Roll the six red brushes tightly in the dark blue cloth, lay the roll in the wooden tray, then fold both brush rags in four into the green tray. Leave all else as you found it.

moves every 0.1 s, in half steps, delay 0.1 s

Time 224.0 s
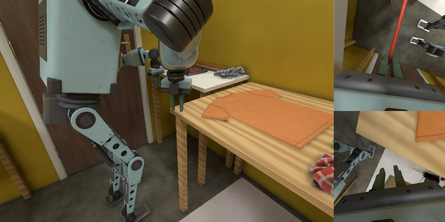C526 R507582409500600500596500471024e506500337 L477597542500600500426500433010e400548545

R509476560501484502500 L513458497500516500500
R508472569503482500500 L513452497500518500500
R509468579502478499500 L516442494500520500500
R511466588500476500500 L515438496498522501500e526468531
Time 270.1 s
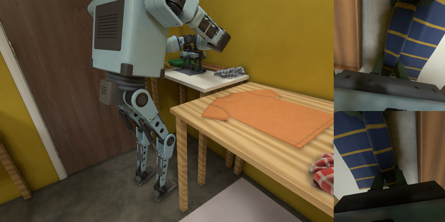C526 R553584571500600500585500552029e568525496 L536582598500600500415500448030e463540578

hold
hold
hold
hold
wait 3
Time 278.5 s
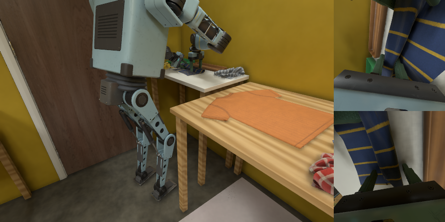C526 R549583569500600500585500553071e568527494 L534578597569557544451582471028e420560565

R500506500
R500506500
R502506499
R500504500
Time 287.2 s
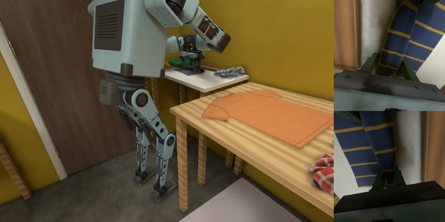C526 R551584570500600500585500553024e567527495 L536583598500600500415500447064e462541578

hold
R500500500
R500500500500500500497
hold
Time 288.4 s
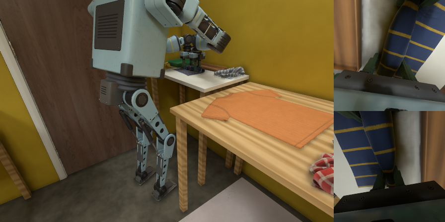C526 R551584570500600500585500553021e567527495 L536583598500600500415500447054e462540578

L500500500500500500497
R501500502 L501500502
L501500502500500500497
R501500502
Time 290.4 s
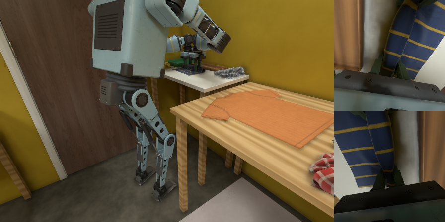C526 R552584570500600500585500552021e567526495 L537583599500600500415500447034e463539578

L500500500500500500497
L503500500500500500509
L503500500500500500497
hold
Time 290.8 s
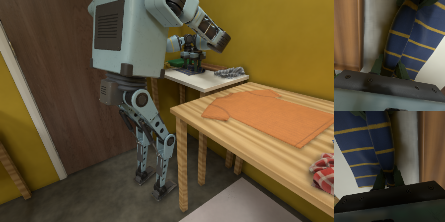C526 R552584570500600500585500552021e567526495 L537583599500600500415500447033e463539578

R501500502
hold
R500500500
L501500502500500500497
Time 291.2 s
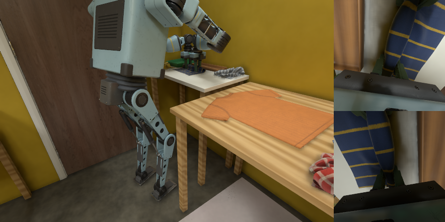C526 R552584571500600500585500552022e567526495 L537583599500600500415500447029e463539578

L501500502500500500509
L500500500500500500490
L500500500500500500497
R500500500500500500509 L500500500500500500503
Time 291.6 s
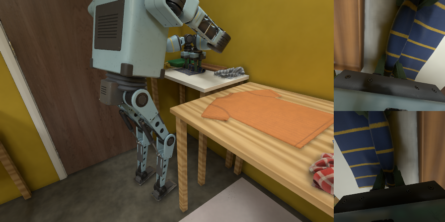C526 R552584571500600500585500552022e567526495 L537583599500600500415500448023e464539579

hold
hold
L500500500500500500497
R501500502
L500500500500500500496
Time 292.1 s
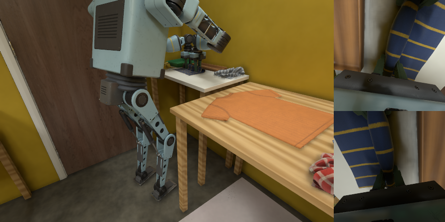C526 R552584571500600500585500552022e567526495 L537583599500600500415500447024e464539579

L500500500502500499490
hold
L500506500500498500503
L501506502
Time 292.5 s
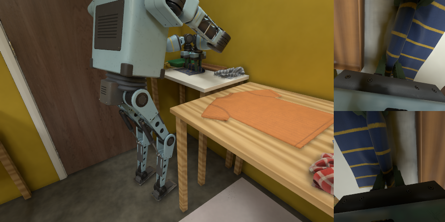C526 R553584571500600500585500552022e567526496 L537582598501600500414501448019e463539579

hold
hold
hold
hold
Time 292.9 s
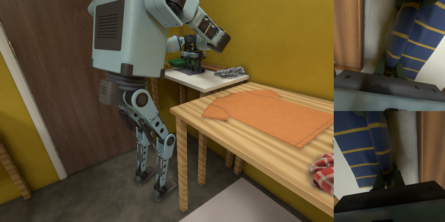C526 R552584571500600500585500552022e567526496 L537583599500600500415500447022e463539578

hold
R497500497 L497500500
R496500495 L495500497
R492500494 L491500495
R489500493 L488500492
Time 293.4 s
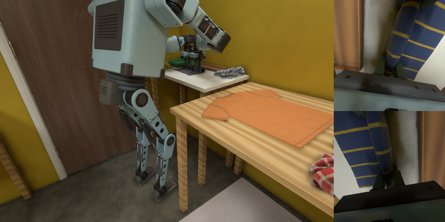C526 R552584570500600500585500552022e567526495 L537583598500600500415501447022e463540578

R489502493 L487500490
R488502492 L488500492
R488500492 L489500493
R488500492 L488502492
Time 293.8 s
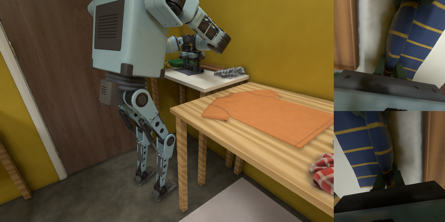C526 R549584569500600500585500552022e567527494 L534582596501600500415501447022e460542578

R489500493 L488502492
R489500493 L486500493
R491500495 L489500493
R493500495 L493500495
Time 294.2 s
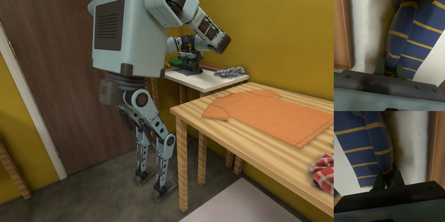C526 R547584567500600500585500552022e567528493 L532583595501600500415501447022e458544577

L496500498
hold
hold
hold
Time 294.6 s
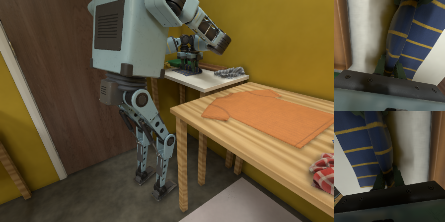C526 R546584567500600500585500552022e567528493 L530583594500600500415500447022e457545577

hold
R501500502500500500510 L503500500
L504500502500500500510
R505500503 L505500503
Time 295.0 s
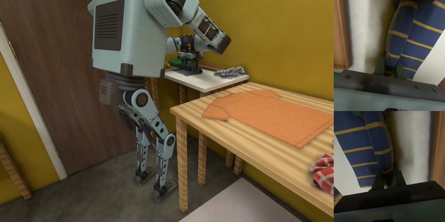C526 R547584567500600500585500552031e567528493 L531583594500600500415500447022e457545577

R507500505500498500507 L505500503500500500514
R507500505 L505500503
R505500503500500500507 L507500505500500500507
R507500505 L507500505
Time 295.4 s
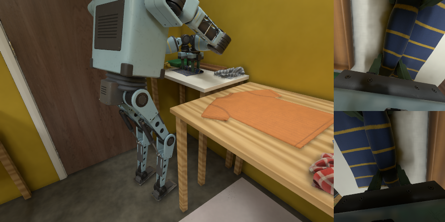C526 R548584568500600500585500553046e567528493 L532583595500600500415500447046e458543577

R507500505500500500506 L507500505500500500506
R507500505 L507500505
R505500503500500500507 L505500503500500500507
R505500503 L505500503
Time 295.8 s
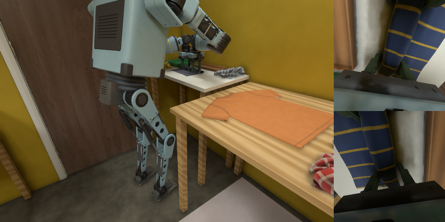C526 R549584569500600500585500553059e567527494 L534583596500600500415500447059e460542578

R507500505500500500504 L505500503500500500503
L505500503
R503500503 L504500502
hold
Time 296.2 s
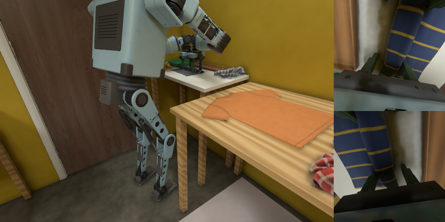C526 R550584569500600500585500553063e567527495 L535583597500600500415500447062e461542578

hold
hold
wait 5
R499500498500500500497 L500500500500500500497
R497500497500500500496 L499500498500500500496
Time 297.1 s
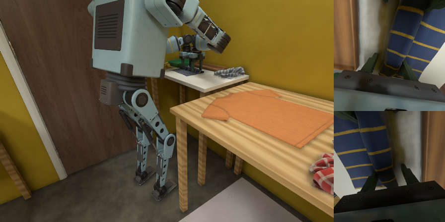C526 R551584570500600500585500553063e567527495 L535583597500600500415500447062e461541578

R496500498 L496500498
R496500498500500500497 L496500498500500500497
R496500498 L496500498
R497500497500500500497 L496500498500500500497
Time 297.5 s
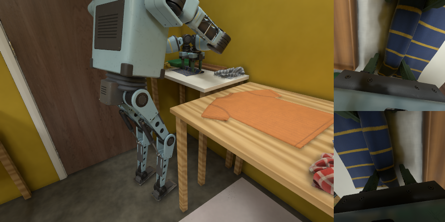C526 R550584569500600500585500553056e567527494 L534583597500600500415500447055e460542578

R497500497 L497500497
R496500498500500500497 L497500497500500500497
R496500498 L496502498
R496500498500500500497 L496502498500500500497
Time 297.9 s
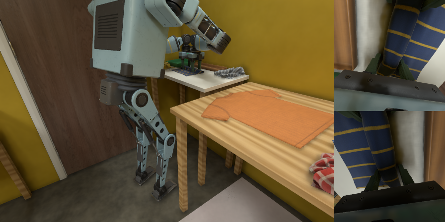C526 R549584569500600500585500553050e567527494 L533582596500600500415500447049e460542578

R500500500 L499500498
R503500500500500500497 L503498500500500500497
R504500502 L504500502
R503500503500500500497 L503500503500500500497
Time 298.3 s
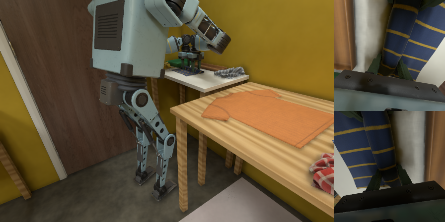C526 R549584568500600500585500553044e567527494 L533583596500600500415500447043e459543578

R503500503 L503500503
R503500503500500500497 L504500502500500500497
R504500502 L504500502
R504500502500500500497 L504500502500500500497
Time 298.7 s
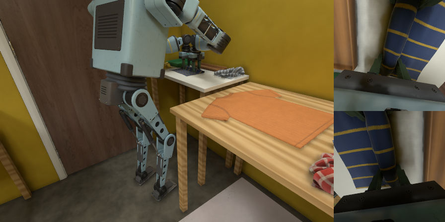C526 R550584569500600500585500553038e567527494 L534583597500600500415500447037e460542578

hold
R501500502500500500497 L504500502500500500497
R503500503
R503500503500500500497 L503500503500500500497
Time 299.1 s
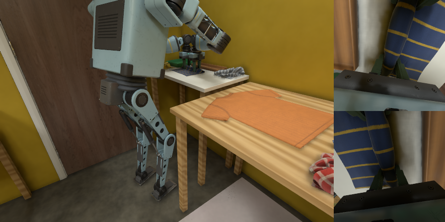C526 R550584569500600500585500553032e567527494 L535583597500600500415500447031e461542578

R504500502 L503500503
L504498502
L503500500500500500496
R500500500 L501500502500500500509
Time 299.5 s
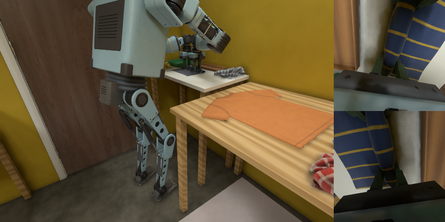C526 R551584570500600500585500553031e567527495 L535583597500600500415500447030e461541578

R500502500500500500497 L500502500500500500497
L500500500500500500497
R500500500500500500497 L500500500500500500497
hold
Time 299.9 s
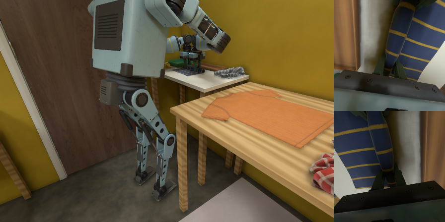C526 R551585570500600500585500553026e567527495 L535583597500600500415500448026e461541578

hold
hold
R500500500500500500497
R500500500500500500496
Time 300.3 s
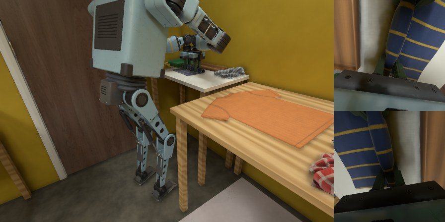C526 R551584570500600500585500552023e567527495 L535583597500600500415500448023e461541578

R500500500500498500509
hold
hold
hold
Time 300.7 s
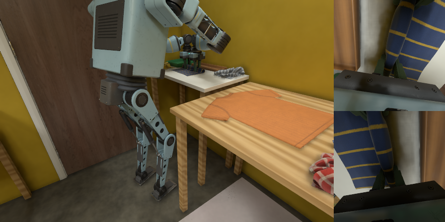C526 R551584570500600500585500553023e567527495 L535583597500600500415500448023e461541578

hold
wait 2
L500500500500500500503
hold
L500498500500500500509
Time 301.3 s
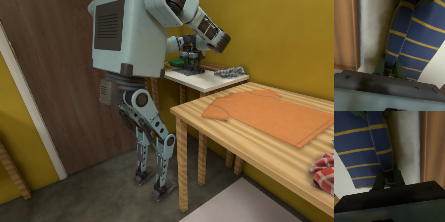C526 R551584570500600500585500553023e567527495 L535583597500600500415500448023e461541578

L500496500
L498488501
L498478501
L498470501500500500503
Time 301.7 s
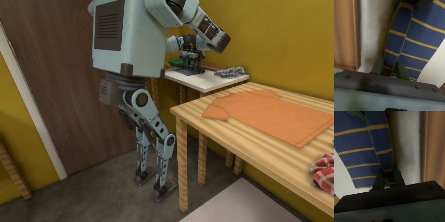C526 R551584570500600500585500553023e567527495 L535581597500600500415500448032e462541579

L500466500e507496499
L497466500
L493466498
L485474497
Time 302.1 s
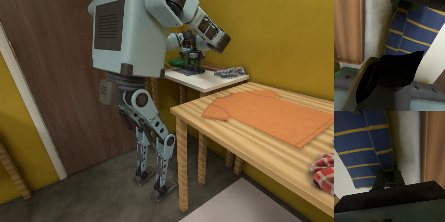C526 R551584570500600500585500553023e567527495 L535574597500600500415500448035e463540579

L475486492
L470494489500500500497e472514508
L467498489500500500496e464508525
L467500489e460502533
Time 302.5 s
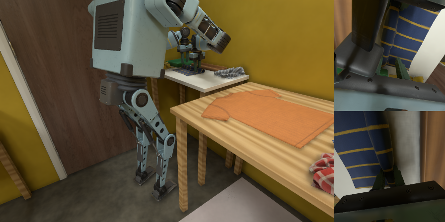C526 R551584570500600500585500553023e567527495 L530570596500600500415500448032e459542580

L467502489e462502529
L466500487498500501497e464502525
L466502487e464502522
L467504489500500500497e466500521
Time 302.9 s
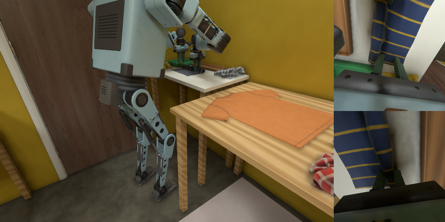C526 R551584570500600500585500553023e567527495 L523570593500600500415500447028e450542587

L470508489e466500521
L471514488498500501497e467498520
L474520488e469496519
L478524490e471496519
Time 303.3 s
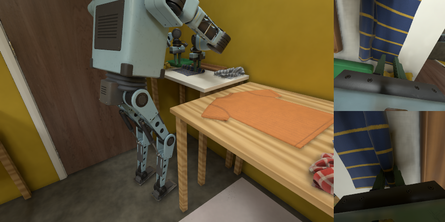C526 R551584570500600500585500553023e567527495 L516572591500600500415500448022e443542591

L480526488e471496519
L484522490500500500497e477494516
R500500500 L486516493e482494513
L491512495e488496507
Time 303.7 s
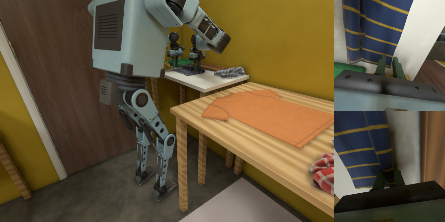C526 R551584570500600500585500553023e567527495 L511578588500600500415500447019e436541596

hold
hold
hold
hold
